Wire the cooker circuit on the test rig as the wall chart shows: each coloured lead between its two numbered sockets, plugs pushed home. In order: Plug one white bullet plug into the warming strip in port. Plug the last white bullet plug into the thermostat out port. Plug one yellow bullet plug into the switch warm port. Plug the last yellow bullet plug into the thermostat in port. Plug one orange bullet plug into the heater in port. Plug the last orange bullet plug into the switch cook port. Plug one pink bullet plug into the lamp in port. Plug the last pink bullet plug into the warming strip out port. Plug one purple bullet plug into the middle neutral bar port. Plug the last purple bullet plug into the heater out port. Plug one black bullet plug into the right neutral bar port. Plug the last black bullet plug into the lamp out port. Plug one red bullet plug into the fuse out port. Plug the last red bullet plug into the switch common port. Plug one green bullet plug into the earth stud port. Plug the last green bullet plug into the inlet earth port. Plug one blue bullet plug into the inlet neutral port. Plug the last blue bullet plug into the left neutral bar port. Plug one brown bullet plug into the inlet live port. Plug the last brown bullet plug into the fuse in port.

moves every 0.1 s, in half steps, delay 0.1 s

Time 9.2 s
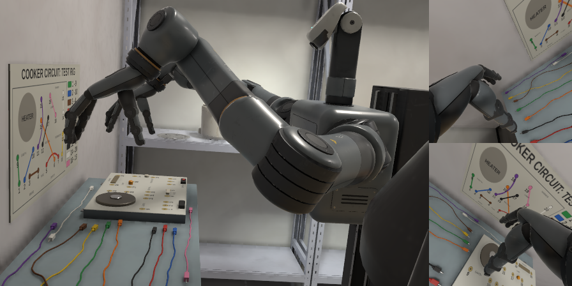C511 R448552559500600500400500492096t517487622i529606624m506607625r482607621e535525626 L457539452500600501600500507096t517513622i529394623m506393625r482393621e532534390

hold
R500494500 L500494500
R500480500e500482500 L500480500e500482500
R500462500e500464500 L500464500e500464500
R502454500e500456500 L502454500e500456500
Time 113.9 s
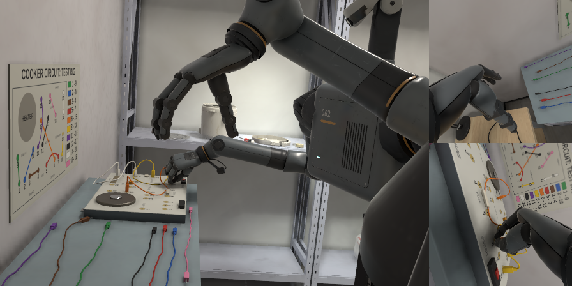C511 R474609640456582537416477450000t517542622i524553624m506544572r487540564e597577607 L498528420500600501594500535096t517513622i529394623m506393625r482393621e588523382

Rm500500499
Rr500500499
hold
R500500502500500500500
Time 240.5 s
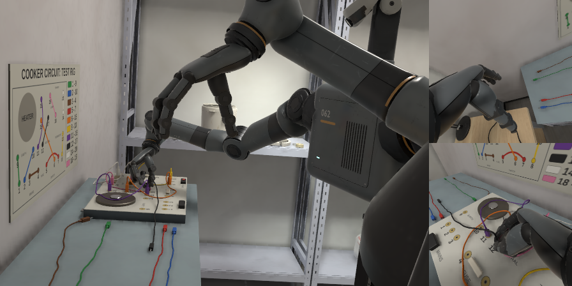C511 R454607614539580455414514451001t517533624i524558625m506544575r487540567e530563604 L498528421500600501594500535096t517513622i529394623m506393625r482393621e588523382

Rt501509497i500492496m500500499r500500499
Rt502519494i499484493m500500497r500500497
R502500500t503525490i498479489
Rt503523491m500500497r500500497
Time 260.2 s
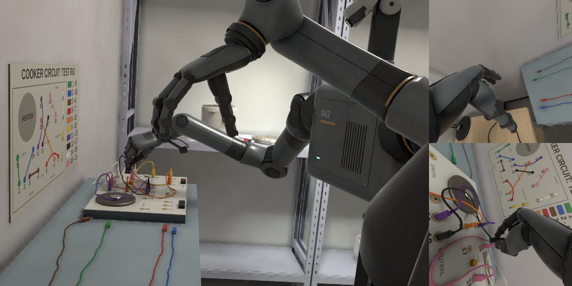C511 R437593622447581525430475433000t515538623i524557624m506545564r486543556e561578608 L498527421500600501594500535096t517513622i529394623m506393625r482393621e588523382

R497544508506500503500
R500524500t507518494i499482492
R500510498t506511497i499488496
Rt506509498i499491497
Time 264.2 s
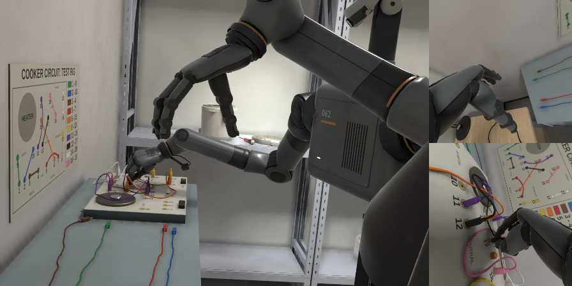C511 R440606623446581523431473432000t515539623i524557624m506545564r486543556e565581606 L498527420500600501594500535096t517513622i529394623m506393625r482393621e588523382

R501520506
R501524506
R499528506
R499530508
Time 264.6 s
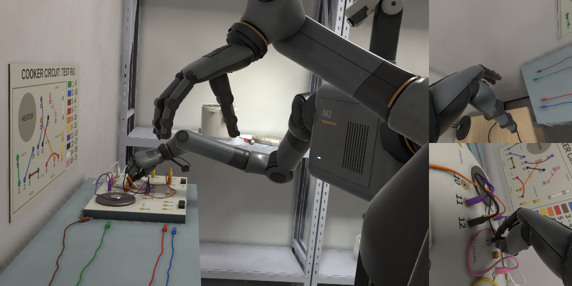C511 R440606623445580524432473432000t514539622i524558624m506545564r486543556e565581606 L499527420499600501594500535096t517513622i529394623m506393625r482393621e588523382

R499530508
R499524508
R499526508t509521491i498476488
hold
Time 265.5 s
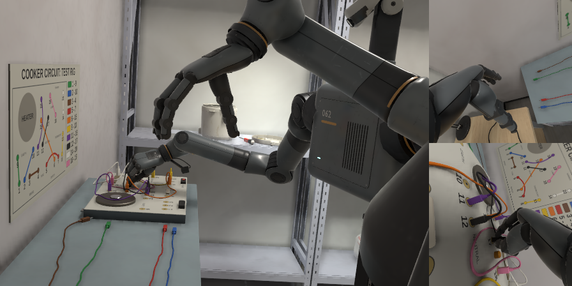C511 R439608623445580523432473432000t514540622i524558624m506545564r486543556e565582606 L498528420500600501594500535096t517513622i529394623m506393625r482393621e588523382

hold
hold
R500500502500500500500
hold
hold
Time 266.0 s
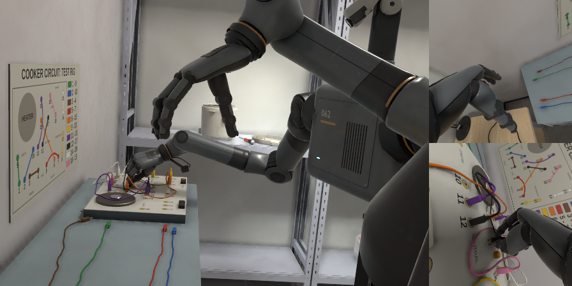C511 R439607623446581523431473432000t515539622i524558624m506545564r486543556e565581606 L498528420500600501594500535096t517513622i529394623m506393625r482393621e588523382

hold
R500500500
hold
hold
hold
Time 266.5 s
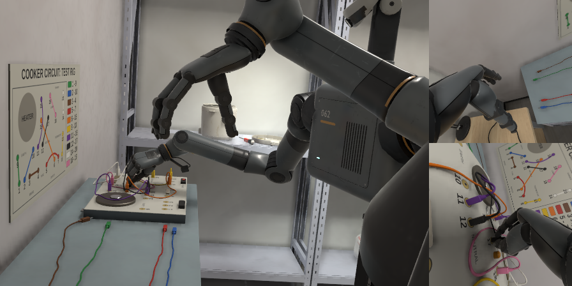C511 R439607623446581523431473432000t516539622i524558624m506545564r486543556e565581606 L498527421500600501594500535096t517513622i529394623m506393625r482393621e588523382

Rt509521491
R500502502t505510497i499488496
Rt499500500i500501500
R501504504t500499500
Rt500499500i500501500
Rt501498500i500501500
Rt500497500i500501500
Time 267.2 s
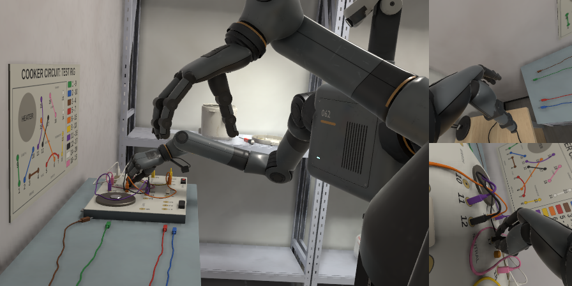C511 R440608623446581523431473432000t515538623i525561625m506545564r486543556e565581606 L498528420500600501594500535096t517513622i529394623m506393625r482393621e588523382

Ri500501499
Rt500498500
hold
hold
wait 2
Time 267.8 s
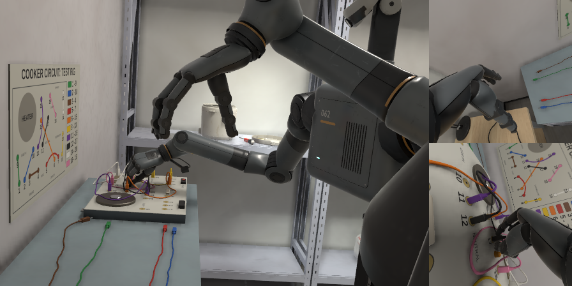C511 R439608624446581523431473432003t515534623i525563624m506545564r486543556e565581606 L498528421500600501594500535096t517513622i529394623m506393625r482393621e588523382

R502484498
R505462493
R512442482500508500500t501498500m500499502r500499502
R518430469500520498500t501497501i500499501m500500506r500498506
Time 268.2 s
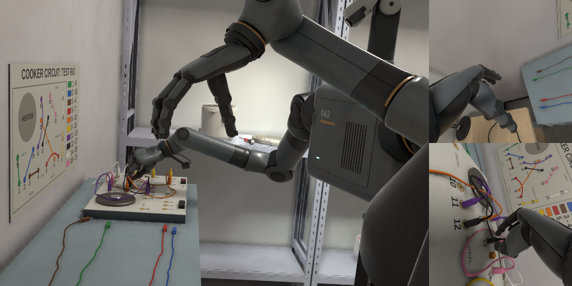C511 R440602623446581524431473433003t515534623i525563624m506545564r486543556e565581607 L498528421500600501594500535096t517513622i529394623m506393625r482393621e588523382

R524434450501532496500m500500506r500498507e514526472
R527448432503542494500t501498500m500500506r500498506e505544447
R529464417501548496500t501499500m500500505r500499505
R531476413501550496500m500499504r500500503
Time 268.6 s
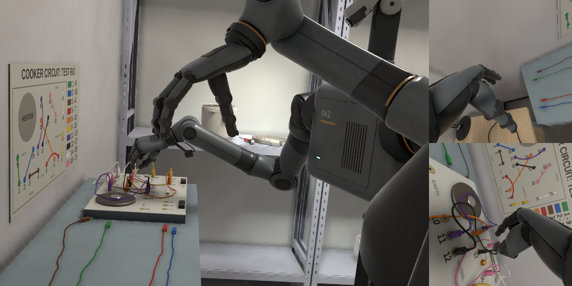C511 R445591614455582535417476449005t516531623i525562625m506544570r487540563e568586601 L498527421500600501594500535096t517513622i529394623m506393625r482393621e588523382

R532484411501550494500i500501500
R534488409499550494500
R536494406499548494500m500500501
R535500402499546494500
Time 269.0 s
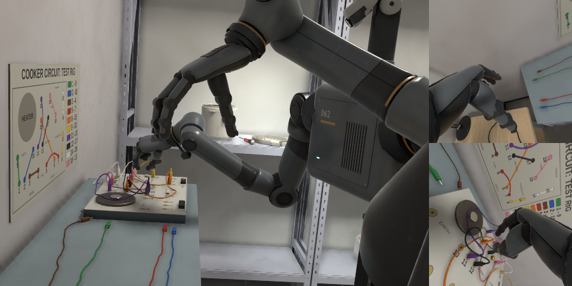C511 R454586593476584549403479487006t517531623i525563625m506543574r487540566e565595584 L498527421500600501594500535096t517513622i529394623m506393625r482393621e588523382

R537504398499544494500
R540508394499540494500e473510435
R543516389499528496500e481504466
R545524389501514496500e497504476
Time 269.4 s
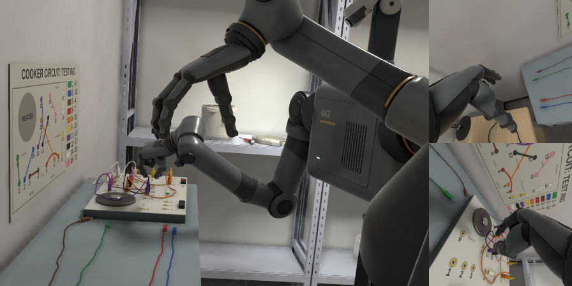C511 R464587571494585552403482518006t517531623i525563625m506544575r487540566e560598570 L498528420500600501594500535096t517513622i529394623m506393625r482393621e588523382

R545536397501506496500e508504485
R543552403e514502496
R536568424e524504501
R524578452
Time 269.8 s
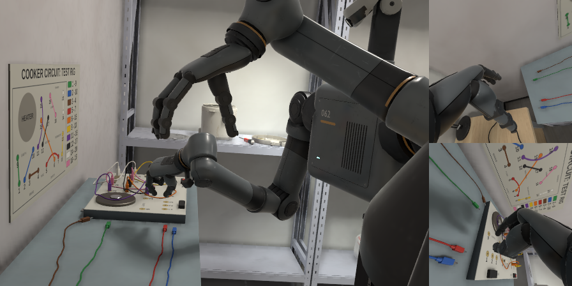C511 R474595550497585553404482522006t517531623i525563625m506544575r487540566e561599567 L498528421500600501594500535096t517513622i529394623m506393625r482393621e588523382

R513574476
R507560493
R502538502
R500518502
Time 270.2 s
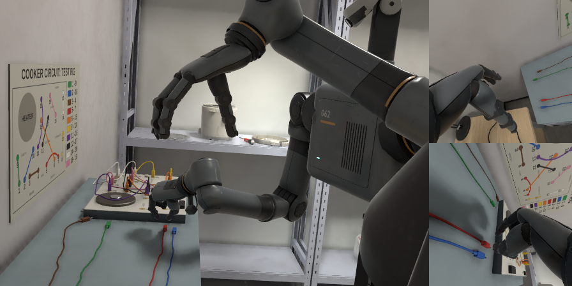C511 R476608546497585553404483522006t517531623i525563625m506544575r487540566e567600567 L498528421500600501594500535096t517513622i529394623m506393625r482393621e588523382

hold
hold
hold
R500502502
R502510502
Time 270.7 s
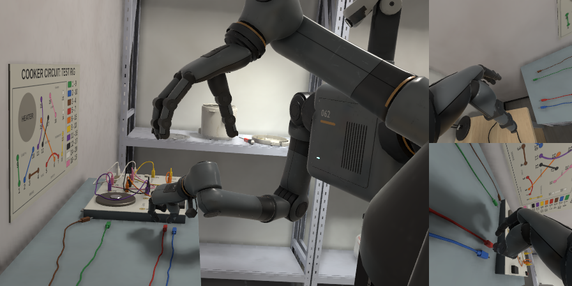C511 R476611546498585553404484522006t517531623i525563625m506544575r487540566e568600568 L498528421500600501594500535096t517513622i529394623m506393625r482393621e588523382

R502518500
R502520500
R502520500
R500518500498500500500
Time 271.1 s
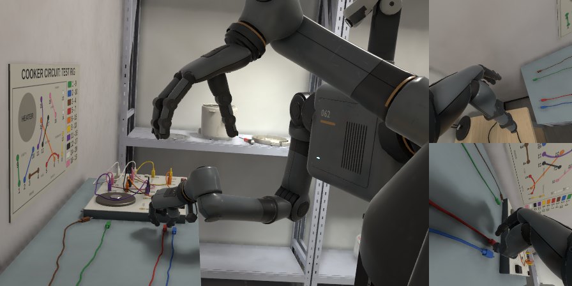C511 R477614546498585553404484522006t517531623i525563625m506544575r487540566e569600568 L498528421500600501594500535096t517513622i529394623m506393625r482393621e588523382

R500514500
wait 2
Rt501499501
Rt501498501
Rt501501501i499496500
Rt501505500i499494500
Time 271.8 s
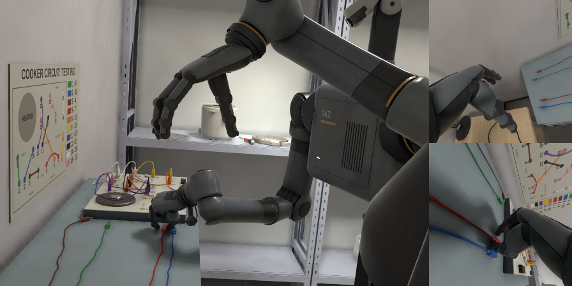C511 R477616546498585552404484522005t516531623i525563625m506544575r487540566e570600568 L498528420500600501594500535096t517513622i529394623m506393625r482393621e588523382

Ri499494500
Rt501506500i499493500
Rt501501500i500495499
Rt501509497i499490496m500500499r500500499
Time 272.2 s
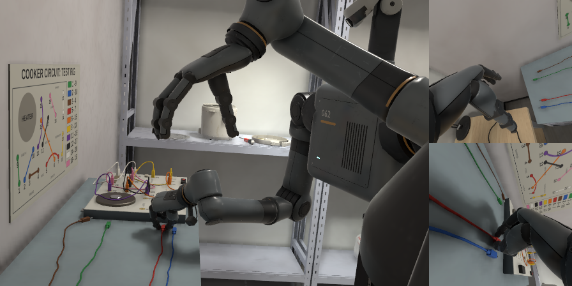C511 R476616546497585552404483522000t516535624i524558626m506544575r487540566e570600568 L498528420500600501594500535096t517513622i529394623m506393625r482393621e588523382

Rt503518493i499482491m500500497r500500497
Rt503524490i498476487
Rt504521491i498476488m500500497r500500497
Rt506521492m500500497r500500497
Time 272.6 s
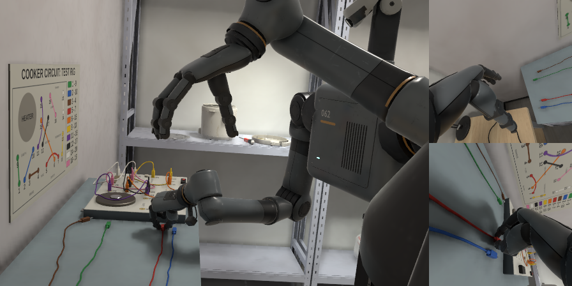C511 R476616546497585552404483522000t514538623i524557625m506544572r487540564e570600568 L498528421500600501594500535096t517513622i529394623m506393625r482393621e588523382

Rm500500497r500500497
Rm500500497r500500497
hold
Rt508520492i498476489m500500497r500501497
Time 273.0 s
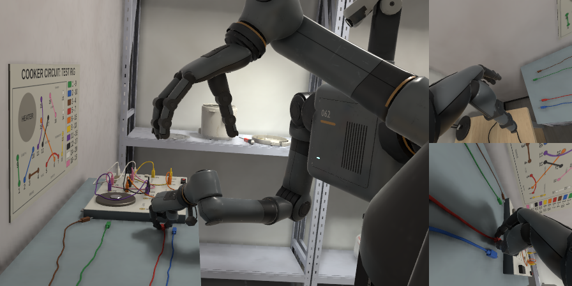C511 R476616546497585552404483522000t513539622i524556625m506544568r487540559e570600568 L498528421500600501594500535096t517513622i529394623m506393625r482393621e588523382

hold
R502500500t509520492m500500497
R500478502i498476488r500501499
R497448505500500500500
R494418515t508515495i499482492m500501499r500501499e472498502
